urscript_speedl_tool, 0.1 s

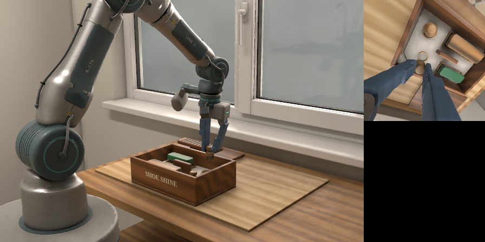R 68 442 1342, -6 100 5, -85 -8 52, 20. Base. Camera 578, -1 26 97, 100 2 0

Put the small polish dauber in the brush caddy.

speedl(in_tool([0.006, 0.009, 0.007, 0.03, 0.09, -0.10]), a=5)
rq_move(255)
set_base([0.000, 0.000, 0.00])
